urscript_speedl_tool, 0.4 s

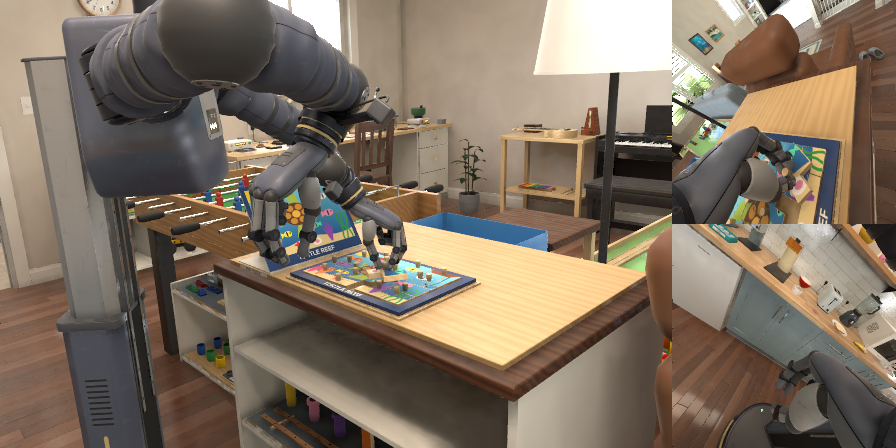R -69 219 709, 0 100 0, -80 0 -60, 19, tips 15 30 124, 24 64 125, 6 64 126, -10 41 66, -22 39 59. L 77 380 1117, 0 100 -1, -100 1 8, 5, tips 15 -36 125, 23 -56 125, 6 -57 125, -10 -40 63, -21 -39 57. Base. Camera 473, -1 25 97, 100 5 0

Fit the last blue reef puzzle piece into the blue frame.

speedl(in_tool([0.000, 0.000, 0.000, 0.00, 0.00, 0.00]), a=5) # right
rq_move(205) # right
set_thumb([0.000, 0.000, 0.000]) # right
set_index([0.000, 0.000, 0.000]) # right
set_middle([0.000, 0.000, 0.000]) # right
set_ring([0.000, 0.000, 0.000]) # right
set_little([0.000, 0.000, 0.000]) # right
speedl(in_tool([-0.112, 0.090, 0.013, 0.01, 0.00, -1.14]), a=5) # left
rq_move(252) # left
set_thumb([0.000, 0.000, 0.000]) # left
set_index([0.000, 0.000, 0.000]) # left
set_middle([0.000, 0.000, 0.000]) # left
set_ring([0.000, 0.000, 0.000]) # left
set_little([0.000, 0.000, 0.000]) # left
set_base([0.000, 0.000, 0.000])
